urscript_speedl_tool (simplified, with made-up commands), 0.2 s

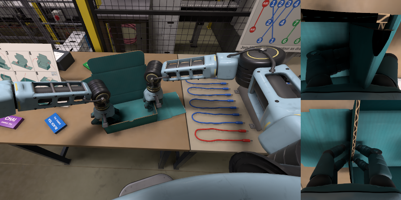R 13 549 363, -1 100 0, -96 -1 -27, 0, tips 19 -6 131, 19 8 130, -19 6 131, -19 -8 131. L -209 572 286, -12 99 -2, -95 -12 -28, 3, tips 19 13 106, 19 -7 103, -19 -7 103, -19 12 103. Base. Camera 568, 0 81 59, 100 0 0

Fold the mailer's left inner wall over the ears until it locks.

right: speedl(in_tool([-0.001, -0.007, -0.002, 0.00, 0.00, 0.00]), a=5)
right: rq_move(255)
right: set_thumb([0.000, 0.000, 0.000])
right: set_index([0.000, 0.000, 0.000])
right: set_middle([0.000, 0.000, 0.000])
right: set_ring([0.000, 0.000, 0.000])
left: speedl(in_tool([-0.001, 0.001, 0.002, 0.00, 0.00, 0.00]), a=5)
left: rq_move(255)
left: set_thumb([0.000, 0.000, 0.000])
left: set_index([0.000, 0.000, 0.000])
left: set_middle([0.000, 0.000, 0.000])
left: set_ring([0.000, 0.000, 0.000])
set_base([0.000, 0.000, 0.00])
